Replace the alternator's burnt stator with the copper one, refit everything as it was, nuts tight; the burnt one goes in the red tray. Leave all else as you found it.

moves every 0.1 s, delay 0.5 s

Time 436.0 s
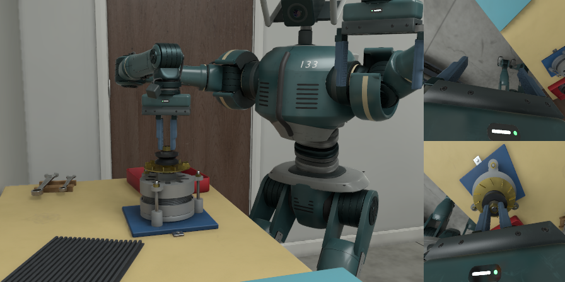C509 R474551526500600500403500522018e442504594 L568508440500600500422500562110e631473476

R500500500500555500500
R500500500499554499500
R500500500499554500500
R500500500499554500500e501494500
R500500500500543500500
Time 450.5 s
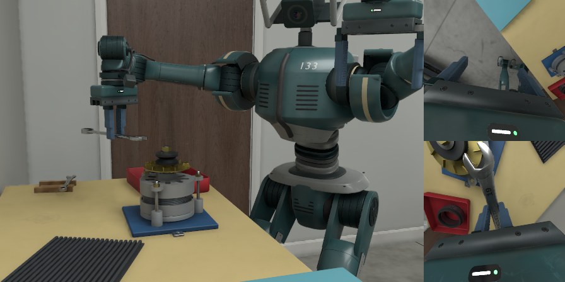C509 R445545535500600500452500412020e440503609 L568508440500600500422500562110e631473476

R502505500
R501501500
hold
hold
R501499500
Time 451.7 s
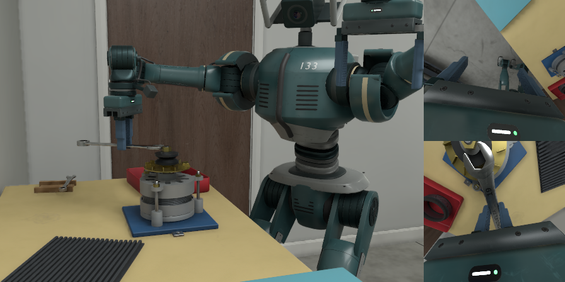C509 R448552533500600500468500405020e440506607 L568508441500600500422500562110e631474476

R504500500
R504500500
R505499500
R505499500
R505499500
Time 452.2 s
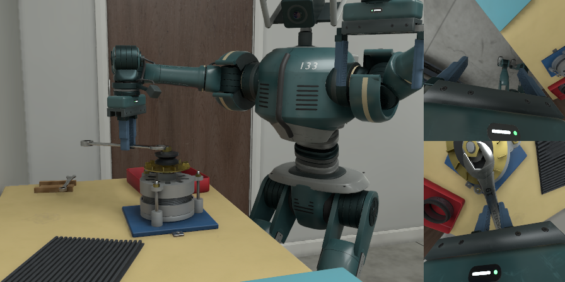C509 R451552532500600500468500405020e440506606 L568508441500600500422500562110e631474476

R505500500
hold
R502500500
hold
hold
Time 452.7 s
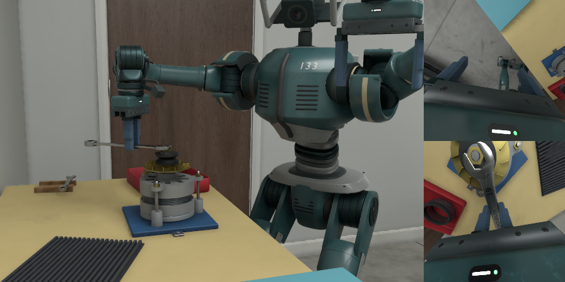C509 R453552532500600500468500405020e440506606 L568508441500600500422500562110e631474476

R503500504500506500500
R505500509500513500500
R506500511500517500500
R507500512500517499500
R508500512500518499500e500497510
R509500512501518499500
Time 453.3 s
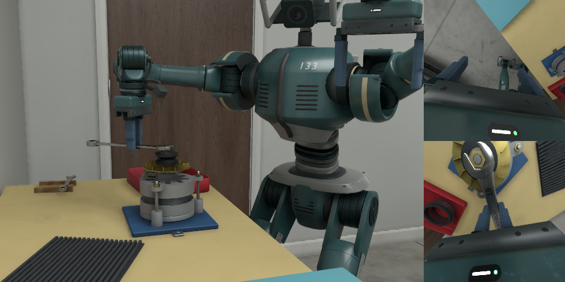C509 R454552533500600500465500406020e440506606 L567508441500600500422500562110e631474476

R510500511501517499500
R510501510501516498500
R509501509501513498500
R509502509501511498500
R509502509502509498500
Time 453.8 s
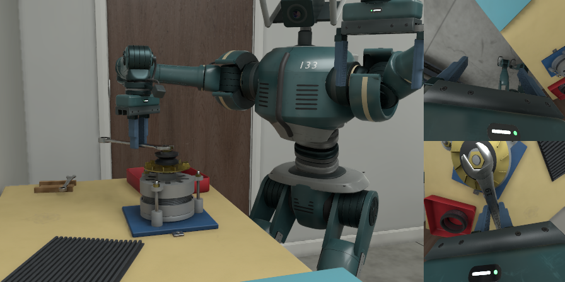C509 R456552538499600499440499420020e440505611 L567507440500600500422500562110e631473476

hold
R509503509
hold
R509503509503502497500
R507503507503498497500
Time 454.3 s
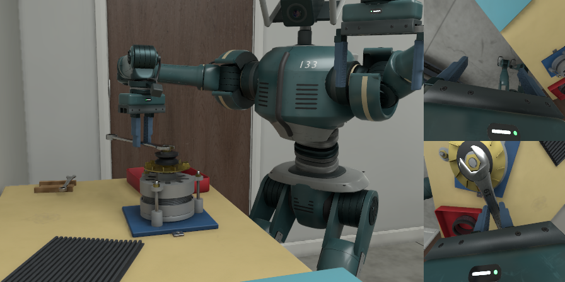C509 R458551539497600497427496432022e440505613 L567508440500600500422500562110e631473476

R504503505503494497500
R502503502503492497500
R501503500502492498500
R500502500501495499500
R498501501
R493500504
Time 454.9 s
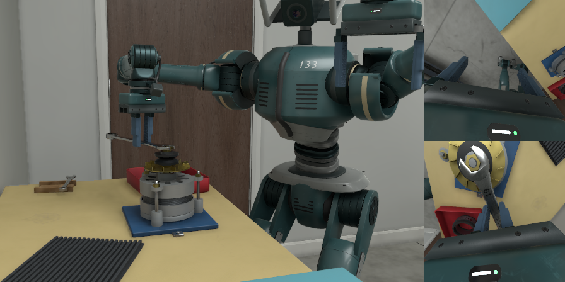C509 R457551539498600498431497428021e440505613 L567508440500600500422500562110e631473476

R489500506
R488500506
R490499505
R494499503
hold
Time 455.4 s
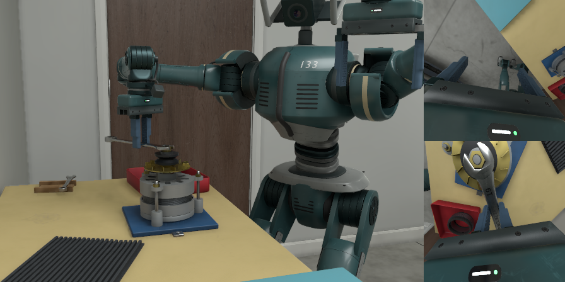C509 R456552540500600499436499423020e440506613 L568508440500600500422500562110e631473476

hold
hold
R500489500500501500500
R499480501500505500500
R493482505500518500500
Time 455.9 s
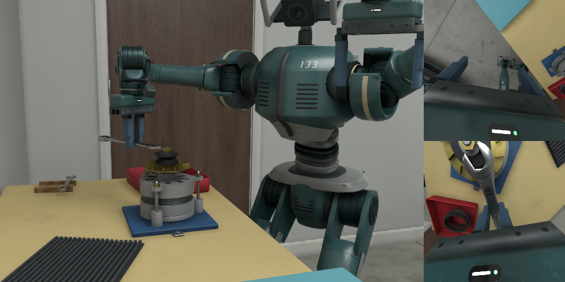C509 R452552542500600500437500423020e440506615 L568508441500600500422500562110e631473476

R486491510500531499500e501496511
R477502517500539499500e502500519
R471512521500543500500e503504524
R467517524500545500500e504506526
R467516524500545500500
R467516525500546500500
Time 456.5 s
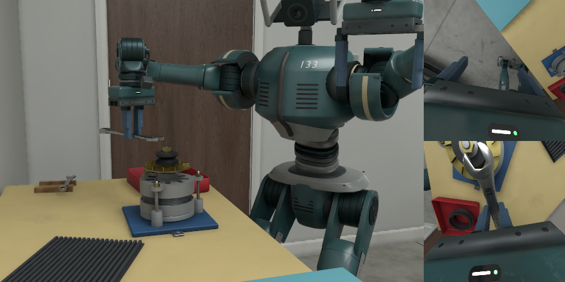C509 R450546543500600500423500436020e440504617 L568508440500600500422500562110e631473476

R467517525500546500500
R467516524500545500500
R468516524500545500500
R468516523500545500500
R467516524500545500500
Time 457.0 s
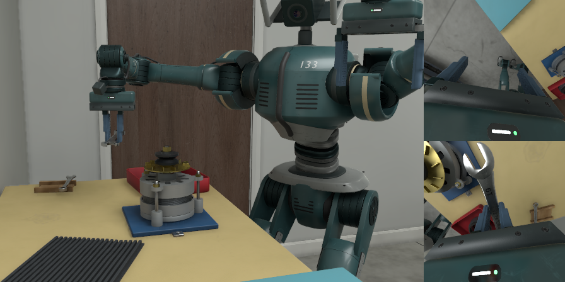C509 R432554556500600500402500520020e442507630 L568507441500600500422500562110e631473476

R467516524500545500500
R467516524500545500500
R467516524500546500500
R467516524500546500500
R467516524500545500500e499500499
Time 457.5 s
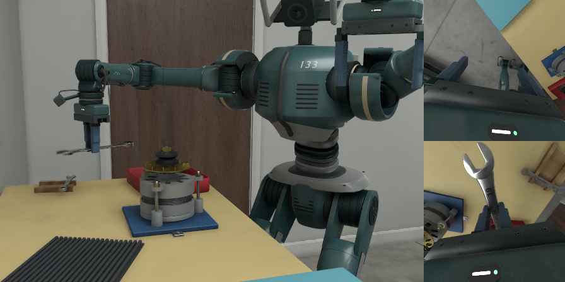C509 R416562568500600500444500583020e445510638 L568508441500600500422500562110e631473476

R467516524500545500500e497500496
R467516523500546500500e497502492
R468516523500546500500e496504490
R469515523500544500500
R470516523500542500500
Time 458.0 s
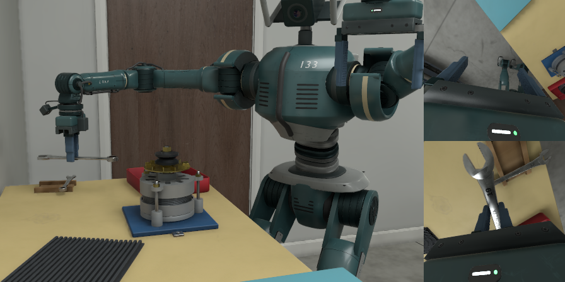C509 R398571581500600500525500597020e445512639 L568508441500600500422500562110e631473476

R477515517500535500500
R486514510500526500500
R493517504500516501500
R498519501500507501500
R500518500
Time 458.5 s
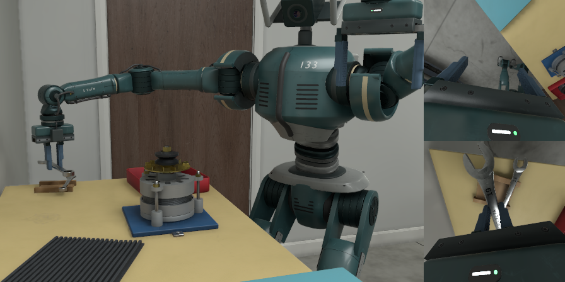C509 R381580594501600500589499545020e443514633 L568508441500600500422500562110e631473476

R500514500
R500508500
hold
hold
hold
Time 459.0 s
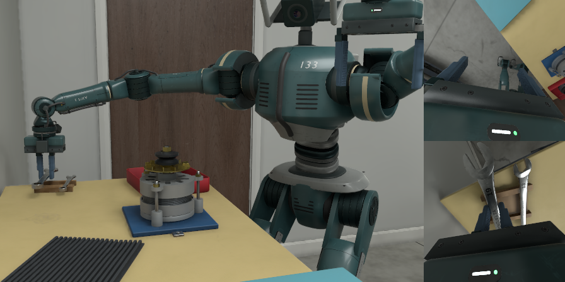C509 R375590598500600500599500512020e442518628 L567508441500600500422500562110e631473476

R500500500
hold
hold
hold
R500500500500500500514
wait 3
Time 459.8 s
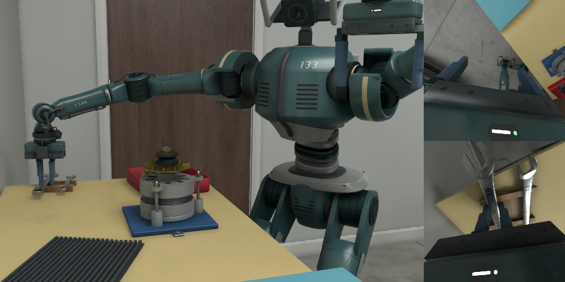C509 R375592598500600500599500512020e442518628 L568508441500600500422500562110e631473476

R500497500
R500490500
R501479500
R504466501
R507457501
R510454502
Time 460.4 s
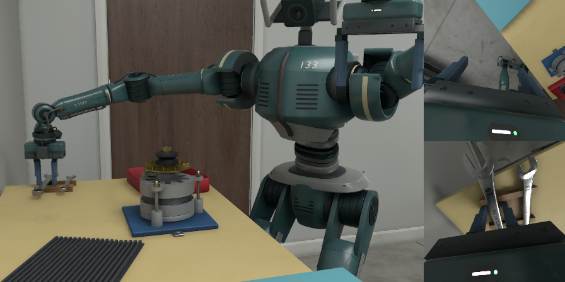C509 R375592598500600500599500512034e442518628 L568508441500600500422500562110e631473476

R513453501
R515453502
R515454502
R514457501
R512463501
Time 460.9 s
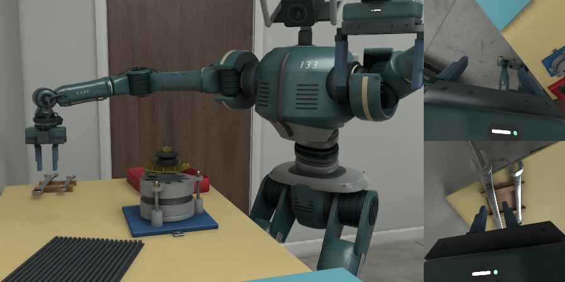C509 R377576598499600500599501512034e444512635 L568508441500600500422500562110e631473476

R509473501
R505483501
hold
R501499499
hold
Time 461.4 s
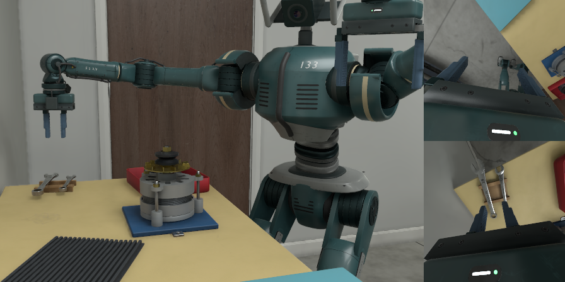C509 R385552599499600500599501512034e446508642 L568508441500600500422500562110e631473476

hold
hold
hold
hold
hold
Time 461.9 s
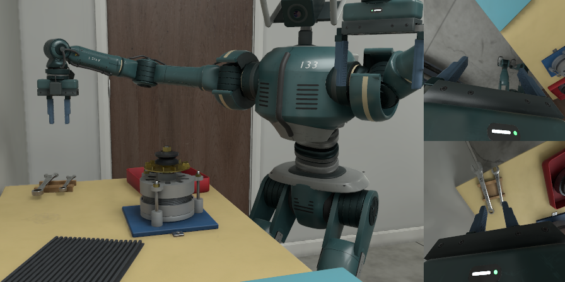C509 R387545599500600500599500512034e446507642 L568508441500600500422500562110e631473476

hold
hold
hold
hold
hold
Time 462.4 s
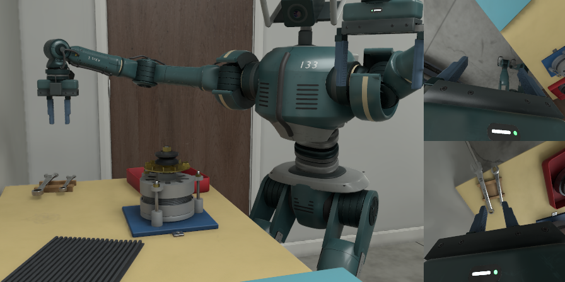C509 R387545599500600500599500512034e446507642 L568508441500600500422500562110e631473476

hold
hold
hold
hold
hold
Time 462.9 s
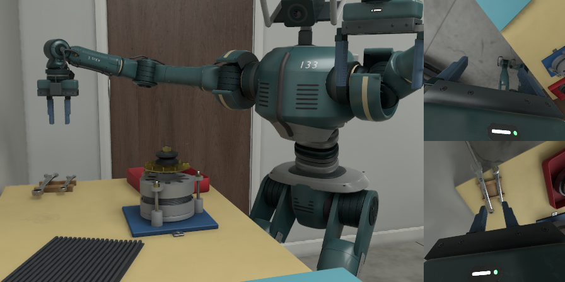C509 R387545599500600500599500512034e446507642 L568508441500600500422500562110e631473476

done
